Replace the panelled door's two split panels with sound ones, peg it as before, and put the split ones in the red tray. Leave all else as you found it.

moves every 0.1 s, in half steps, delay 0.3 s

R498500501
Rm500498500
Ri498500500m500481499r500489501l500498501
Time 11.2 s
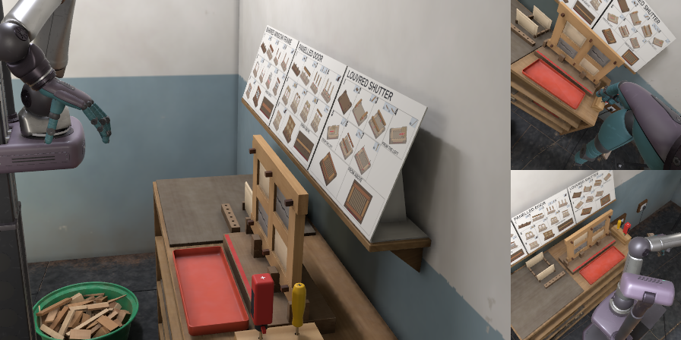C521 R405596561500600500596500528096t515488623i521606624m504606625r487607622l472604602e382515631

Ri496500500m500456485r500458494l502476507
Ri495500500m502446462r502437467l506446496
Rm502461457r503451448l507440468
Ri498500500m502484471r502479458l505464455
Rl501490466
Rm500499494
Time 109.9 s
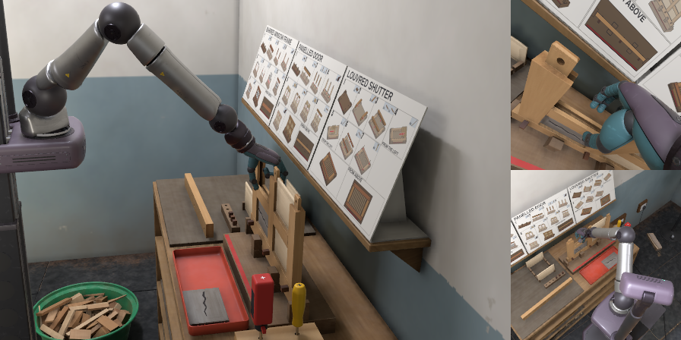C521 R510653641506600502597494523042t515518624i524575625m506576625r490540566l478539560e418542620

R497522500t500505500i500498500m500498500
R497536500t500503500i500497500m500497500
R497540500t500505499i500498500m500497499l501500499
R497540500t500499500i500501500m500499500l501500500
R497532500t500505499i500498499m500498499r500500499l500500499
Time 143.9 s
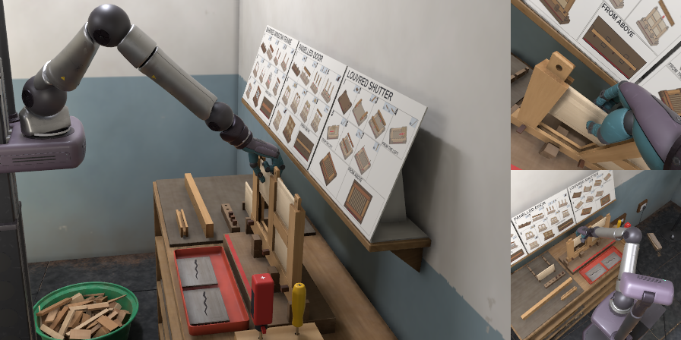C521 R510654640513599505595486529009t516537624i522562624m503561623r490540566l479539559e414545610

R498574501
R498560501
R496544501
R497530500
R497524500
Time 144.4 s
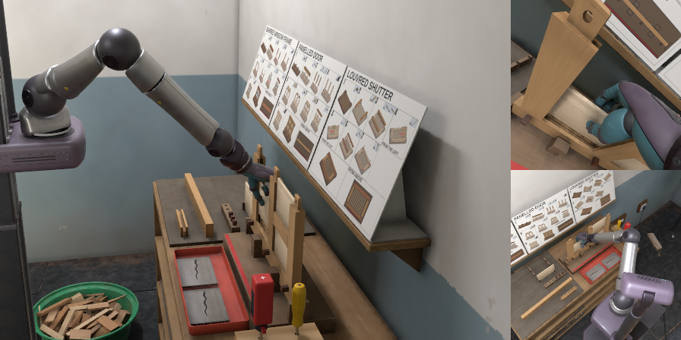C521 R510669640512599505595487529009t516537624i522562624m503561623r490540566l479539559e420558606

R497520500
hold
hold
hold
hold
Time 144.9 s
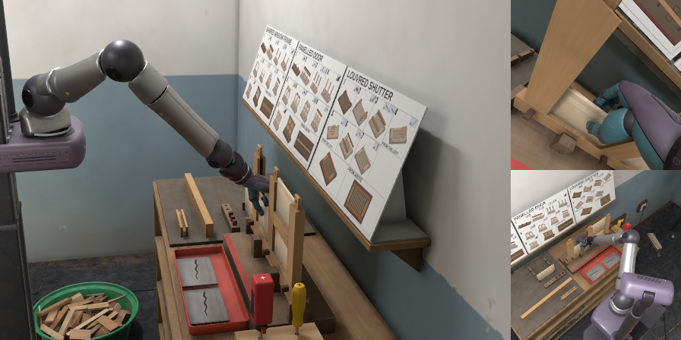C521 R510674640513599505595486529009t516537624i522562624m503561623r490540566l479539559e422563604

Rt500507498i500497499m500497499
Rt500499500i500499500m500499500
Rt500498500i500502500m500502500
Rt500496500i500504500m500504500
Rt500486500i500512501m500512501
Rt499483500i501512501m501513502
Rt499488500i501507501m502508502
Rm502503501
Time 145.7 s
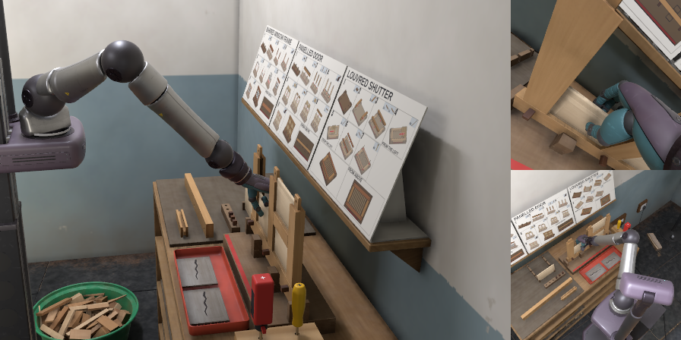C521 R510674640513599505595486529022t516530624i522568625m503567623r490540566l479539559e422563604

hold
Rm501500500
hold
R497500503
R497488503
R497468503
R490440503500500503500
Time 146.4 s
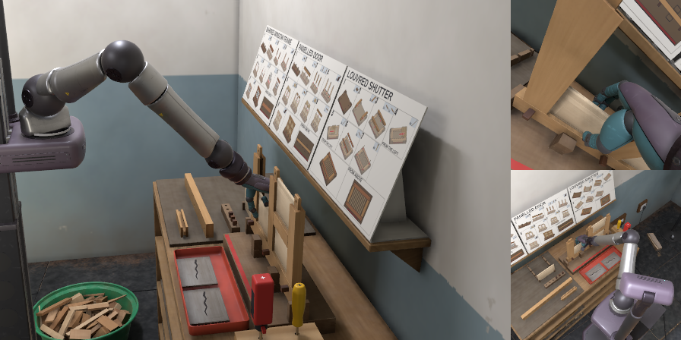C521 R510674640513599505595486529042t515518624i523575626m506575625r490540566l479539559e422563604

R475416505497500505500
R449412514492500512500
R414426526487502519500
R392456542485504523500
R380486560485506523500
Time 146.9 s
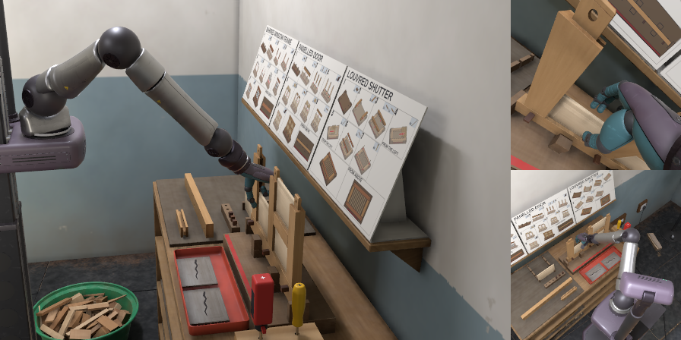C521 R507663641510599503595489529042t515518624i523575626m506575625r490540566l479539559e418550610

R383512576486506520500
R389532586487508516500
R397544592488508510500
R402552594489508509500e514494625
R404558594493506504500e520510607
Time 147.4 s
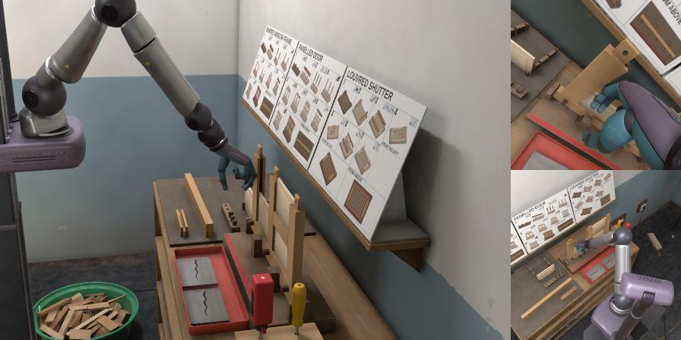C521 R482661655495600493597507525042t515518624i523575626m506575625r490540566l479539559e414532635

R409566593496506501500e528524589
R412572594499506496500e539542574
R417576594501506492500e550558565
R420580594502506487500
R423582592505504485500
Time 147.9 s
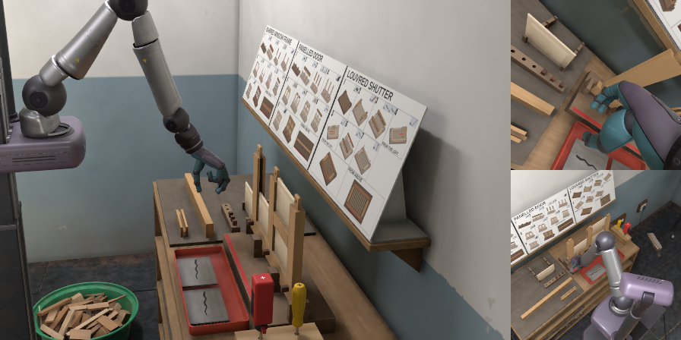C521 R465672673493599489597509521042t515518624i523575626m506575625r490540566l479539559e419534656

R426588586508500485500
R430594575514496486500
R440590559515494487500
R454574542516492491500
R470552523513492494500
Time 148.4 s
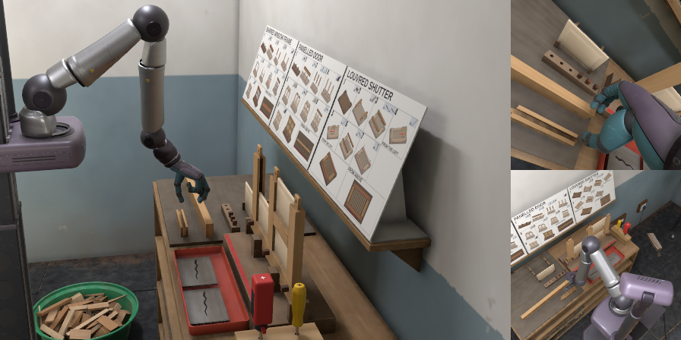C521 R449690692502600493598499519042t515518624i523575626m506575625r490540566l479539559e431553669

hold
hold
R497502500
hold
hold
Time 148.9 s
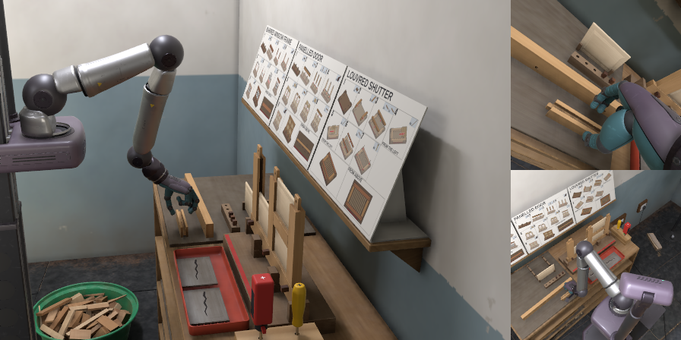C521 R443701698507600501597493523042t515518624i523575626m506575625r490540566l479539559e438569671

hold
hold
R500498497
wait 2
R499510496t500502500i500499500
R497522497t500508499i500496499m500497499r500500498l500500499
R497536497t500502500i500498500m500499500r500500499l501500500
R497540500t500507499i500496499m500496499r500500498l500500499
R499540498t500501500i501500500m500500501r500500501l500500501
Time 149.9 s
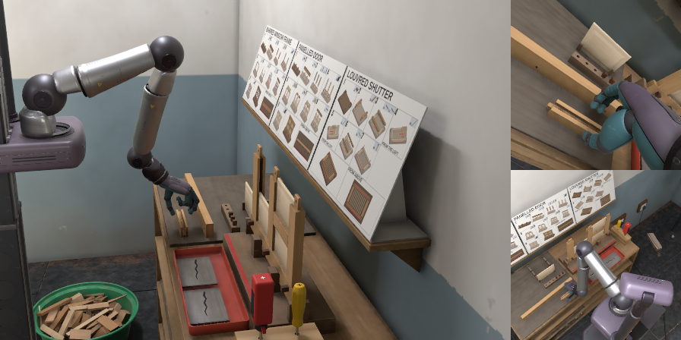C521 R444702698507600502597493523038t515521624i523573625m506574625r490540566l478539559e439570671

R497534497t501507499i500497500m500497500r500501499l500500499
R497522497t500499500i500501500m500500501r500500501l500500501
Rt500496501i500501500m500499500
hold
hold
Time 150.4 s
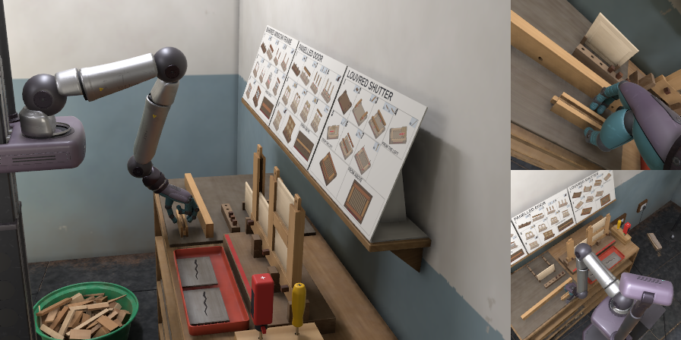C521 R443710698507600502597493523028t516527623i523570625m506571625r490540565l478539559e440578672

hold
Rt500506501i498497501m498496501
Rt501512499i499493499m498493498
Rt501513498i499493498m498493497
Rt502514497i500493498m500493497
Rt501514497i499493498m500493497
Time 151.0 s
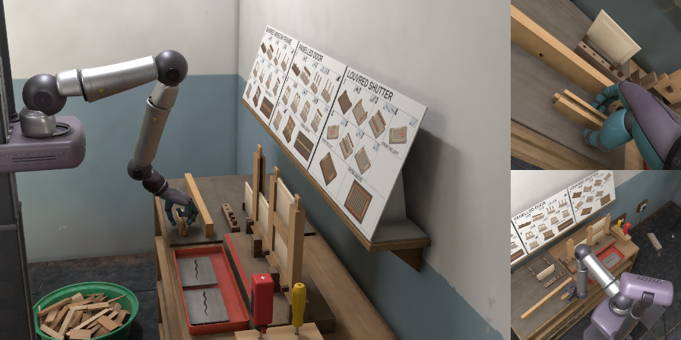C521 R443710698507600502597493523025t515528625i522568625m504567625r490540566l478539559e440579672

hold
Rm500493497
Ri500493498
Rt500513496
hold
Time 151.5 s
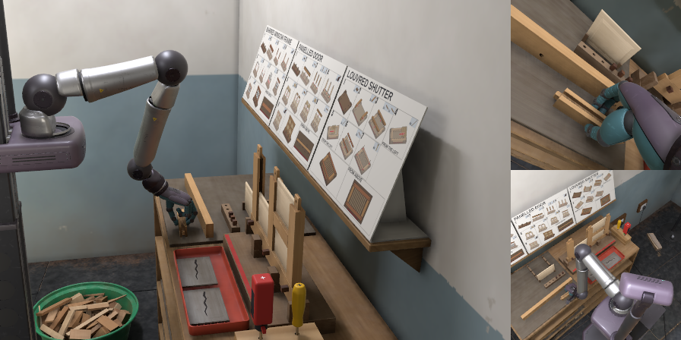C521 R443710698507600502597493523019t516531625i522566624m504565623r490540566l478539559e440579672

hold
R500484500
R500468500
R499444498e488444489
R500424494e480424483
R513404481e472398464
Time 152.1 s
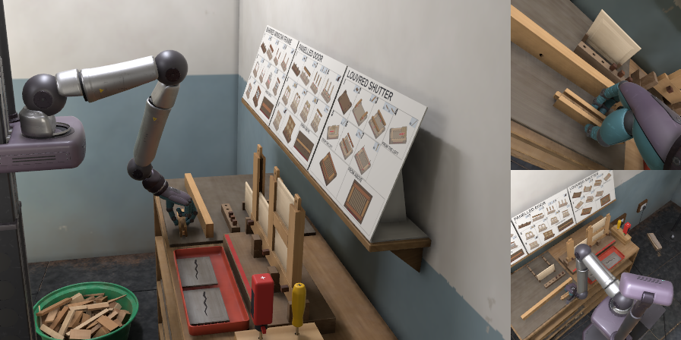C521 R443708698507600502597493523019t516531625i523566624m503565623r490540566l478539559e440577672

R530392467502498499500
R545390448502496499500
R555392438502494499500
R560394431502494499500
R563396428503494497500
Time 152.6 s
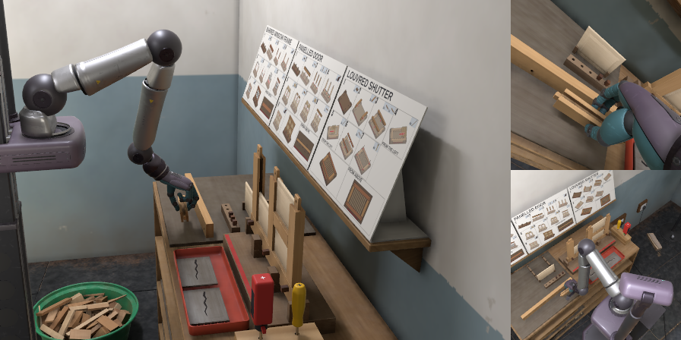C521 R446692695507600502597493523019t516531625i523566624m503565623r490540566l478539559e434556664

R564396427503494497500
R564398427502494496500
R564400427502496493500
R564402427502496490500
R566404426504496486500
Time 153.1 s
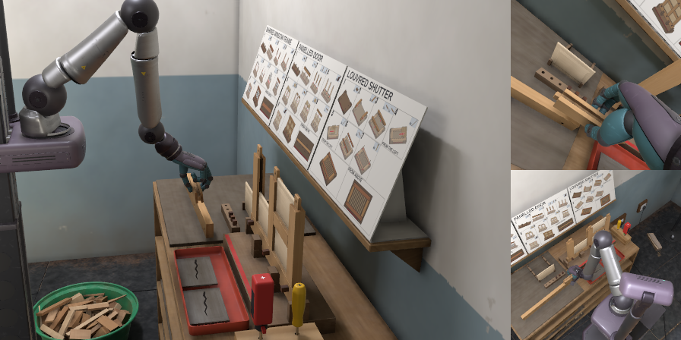C521 R459670681508600504596491527019t516531625i523566624m503565623r490540566l478539559e419535647

R569406423504496483500
R570408422506498479500
R570410422505498475500
R572414421505498472500e448506408
R572416421505498469500e452514407
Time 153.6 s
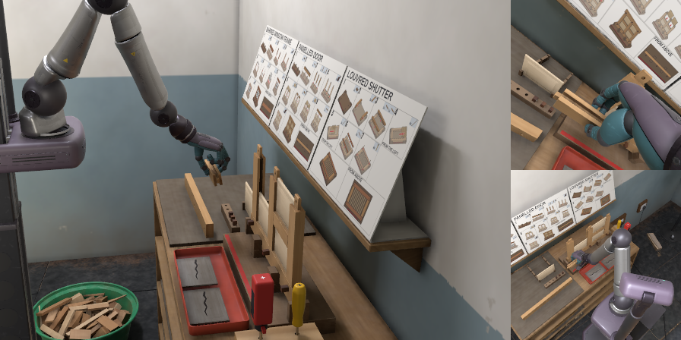C521 R474650666517598506594482530019t516531625i523566624m503565623r490540566l478539559e404526631

R573418419507498468500e458524404
R573420422506498466500e466530411
R579432430504500465500
R583450440503504466500
R577472458501506470500
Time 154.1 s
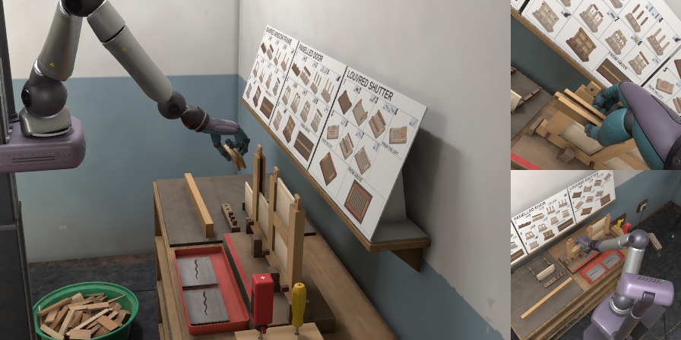C521 R492631648538592511587460530019t516531625i523566624m503565623r490540566l478539559e394528612

R563488475501506476500
R538498489
hold
hold
hold
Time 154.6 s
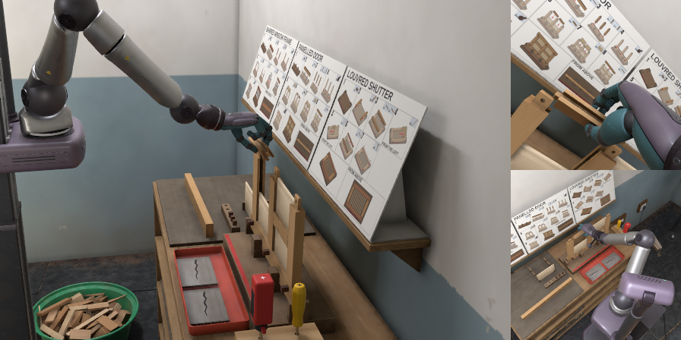C521 R508625640555583510578444528019t516531625i523566624m503565623r490540566l478539559e398535605

hold
R498498501
hold
R497496503
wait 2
R497498503
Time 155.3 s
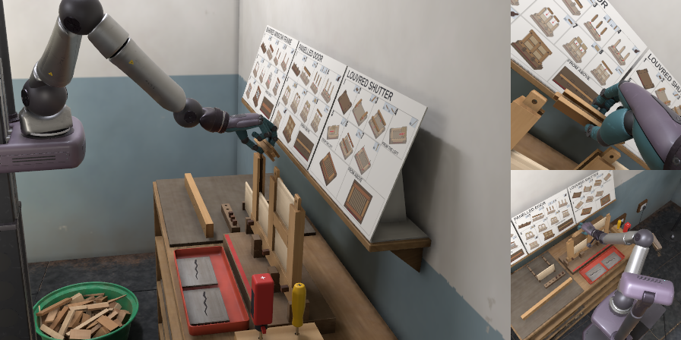C521 R508625639556582510578443527019t516531625i523566624m503565623r490540566l478539559e399535606

hold
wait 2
R497502500
R497506500
R497510500
R497512500
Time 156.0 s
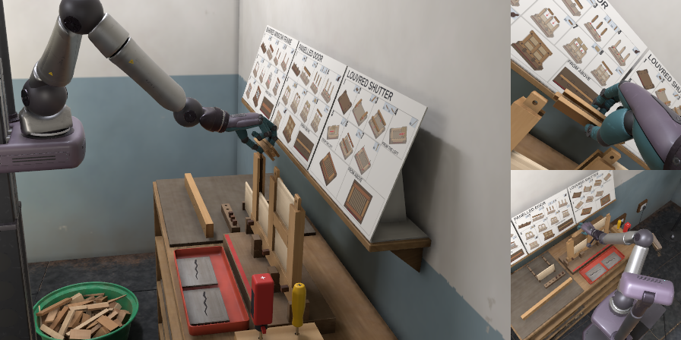C521 R508625640556582510578443527019t516531625i523566624m503565623r490540566l478539559e399535606

R497514500
R497518500
R496520501
R493522501
R492520499
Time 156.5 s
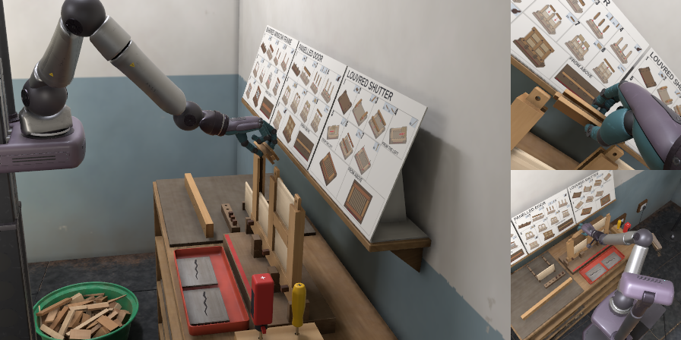C521 R508628640556582510578443527019t516531625i523566624m503565623r490540566l478539559e401537605

R493516498
R494512500
R496510501
R495508504
R497504505
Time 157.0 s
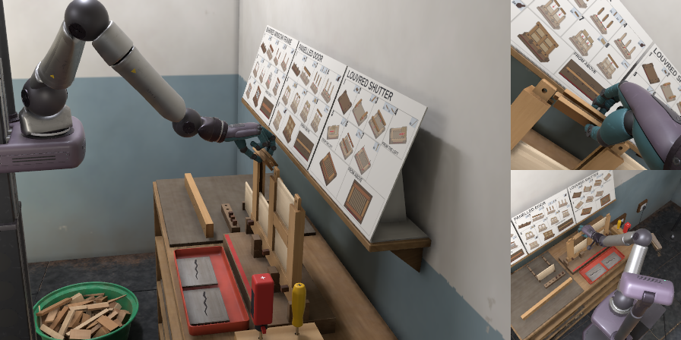C521 R507632639556582510578443527019t516531625i523566624m503565623r490540566l478539559e402539604

R497506505504502502500
R501508502507502502500
R506510500510500502500
R510506497510500502500
R509504498
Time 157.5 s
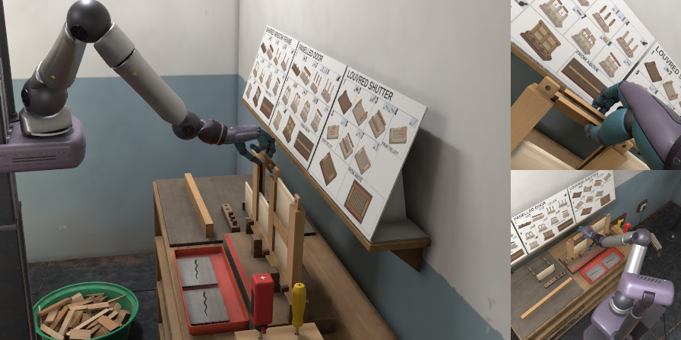C521 R507634640556582511578444526019t516531625i523566624m503565623r490540566l478539559e404540604

R504502499
R500504500
R498506501
R497508500
R496508501
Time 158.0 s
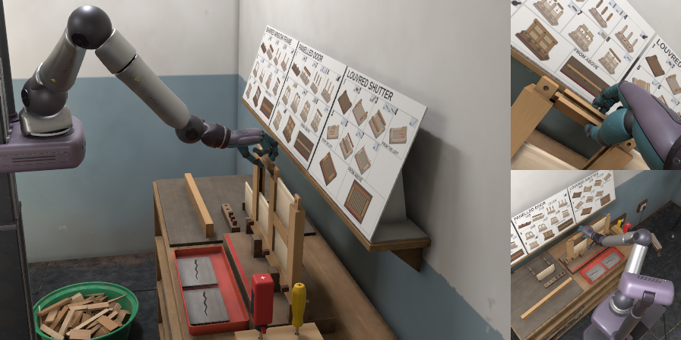C521 R509635640555582515579443523019t516531625i523565624m503565623r490540566l478539559e404543602

R494508500
R493506501500500503500
R496502501496500514500
R501498502493500529500
R504496502490500540500
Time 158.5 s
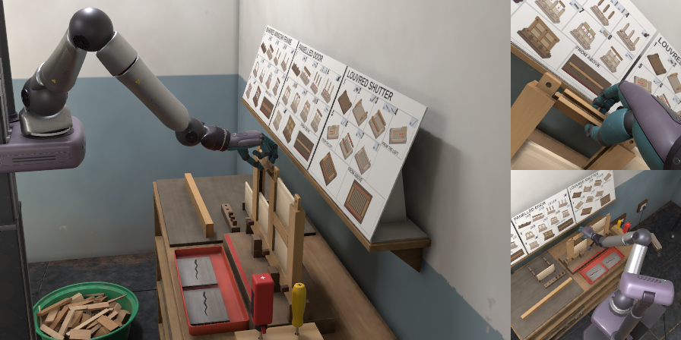C521 R509637640555583515579444523019t516531625i523565624m503565623r490540566l478539559e405544601

R507496502489500546500
R508498504488500547500
R508500504488500547500
R510502502488500547500
R510504502489500546500
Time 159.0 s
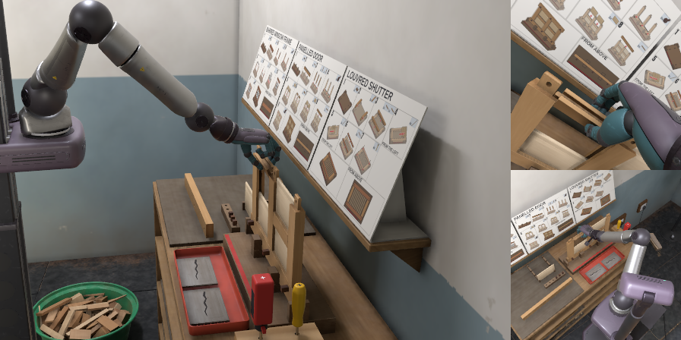C521 R509638640531595509591467527019t516531625i523566624m503565623r490540566l478539559e405540605

R508504504490500537500
R505504503494500526500
R501502502496500514500
R498500501498500507500
hold
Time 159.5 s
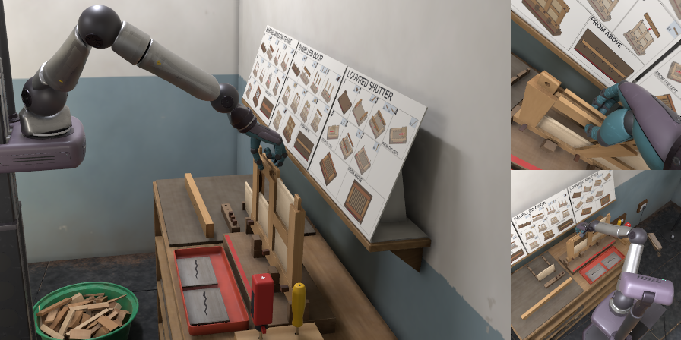C521 R510639640502600502596498528019t516531625i523565624m503565623r490540566l478539559e410544607

hold
hold
R498514501
R498532501
R498554501
R497564500
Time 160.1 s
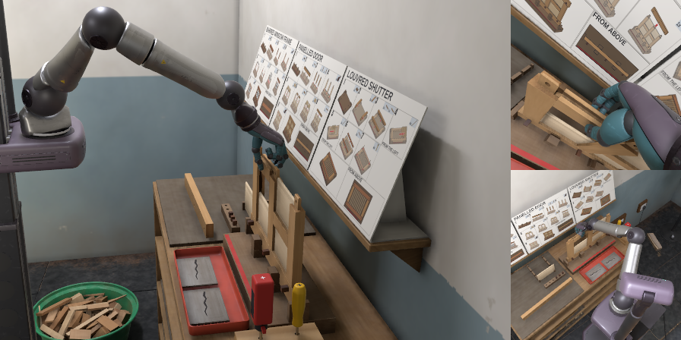C521 R510639640499600501596501528019t516531625i523566624m503565623r490540566l478539559e411544608

R497572500
R497570500
R497562500
R497550500
R498536501
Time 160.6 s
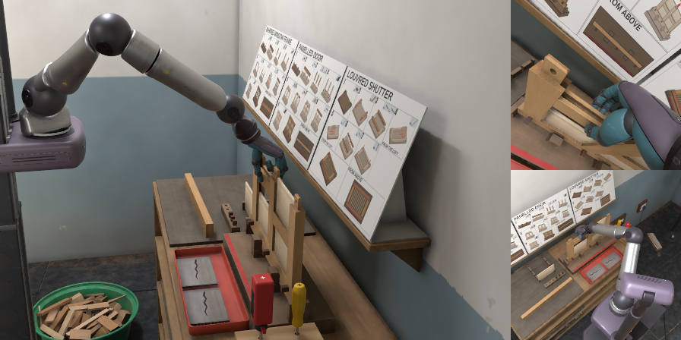C521 R510651640499600501596501528019t516531625i523565624m503565623r490540566l478539559e416550608

R498528501
R498522501
R497520500
R497512500
hold
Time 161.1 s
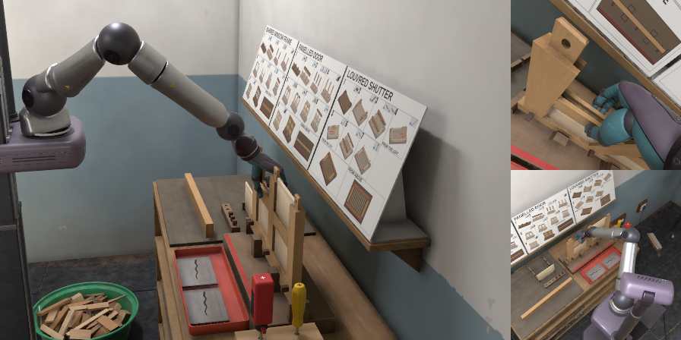C521 R511661640499600501596501528019t516531625i523566624m503565623r490540566l478539559e420554609

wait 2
Rt500507498i500497499m500497499
Rt501500500i500499500m500499500
Rt500498500i500502500m500502500
Rt500496500i500504500m500504500
Rt499491500i500508501m500507501
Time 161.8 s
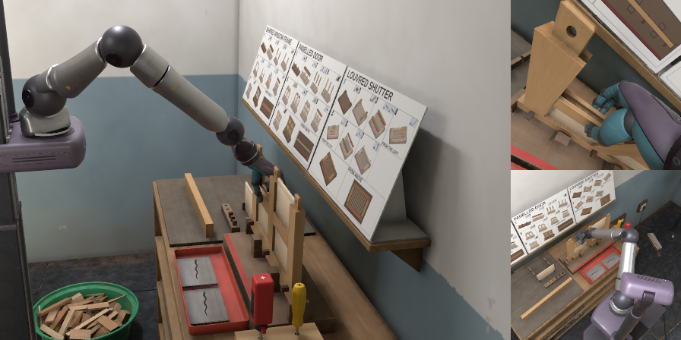C521 R511663640499600501596501528021t516530625i523566624m503565623r490540566l478539559e420555609

Rm502506501
Rt499496500i501502501m502502502
Rm502500501
hold
Rm501501500
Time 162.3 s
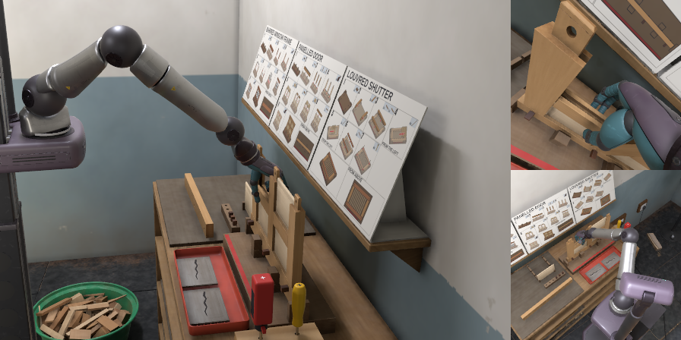C521 R511663640499600501596501528037t515521625i523574625m505572625r490540566l478539559e420555609

R497486503
R497466503
R484444503500502497500
R461428507500502494500
R429430518501502492500
R399446533500502487500
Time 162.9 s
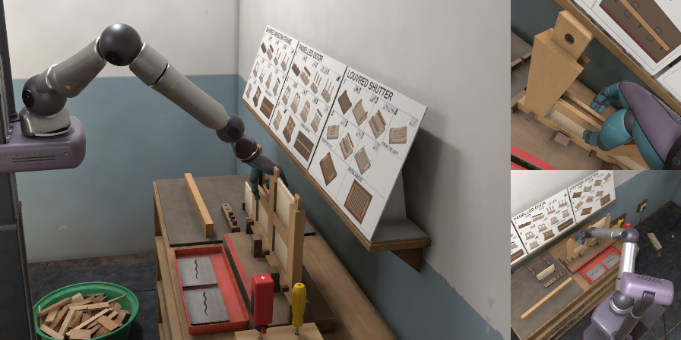C521 R510659640499600501596500528036t515521625i524572625m506573625r490540566l478539559e419552609

R390474556501502489500
R401500584504502489500
R425522606505500493500
R446536619506498495500
R463544626506498498500
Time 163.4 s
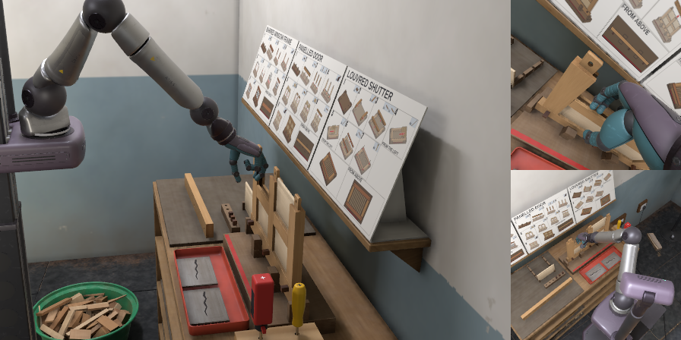C521 R493650649507600502596493526036t515521625i524572625m506573625r490540566l478539559e409532623

R475548629506500495500
R487552629505500493500
R499556629502502490500
R512558629500502487500
R524560627498504486500
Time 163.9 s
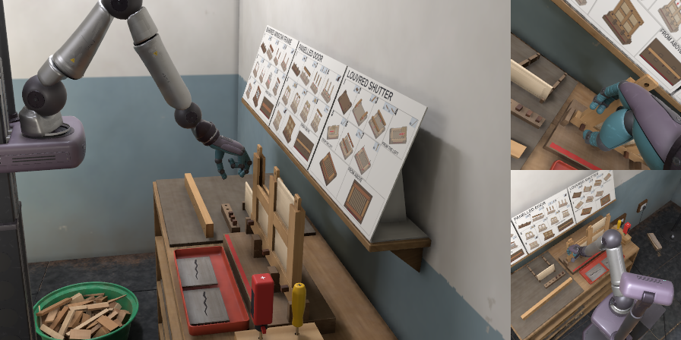C521 R485660677511599507596487526036t515521625i524572625m506573625r490540566l478539559e417532651

R532560625497504484500
R537562621498506486500
R537564615498504488500
R539568608499504490500
R538564591500502494500
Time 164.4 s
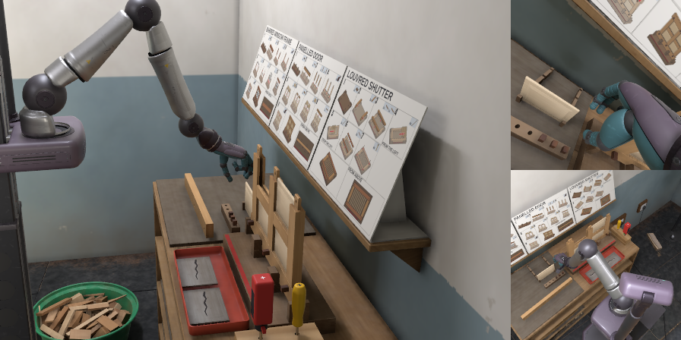C521 R491672701520598505595480524036t515521625i524572625m506573625r490540566l478539559e422545681

R531554568
R522538542
hold
hold
hold
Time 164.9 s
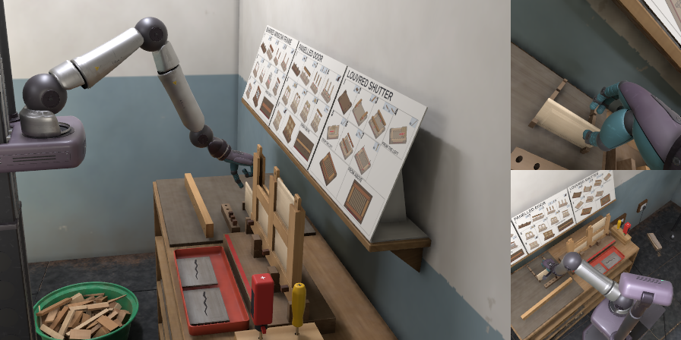C521 R499684719523597505594476522036t515521625i524572625m506573625r490540566l478539559e423561698

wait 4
R500498494
hold
hold
R497498497
hold
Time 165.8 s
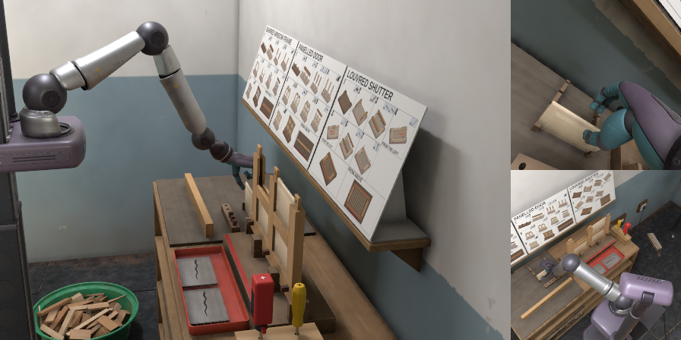C521 R499685720524597505594476522036t515521625i524572625m506573625r490540566l478539559e424563698

hold
R500516497501500502500t500504499i500496500m500496500
R502532496t500507499i500498500m500498500
R502548496t500503500i500497500m500497500
R502552499t500505499i500498499m500498499
R499552498t500499500i500499500m499500500
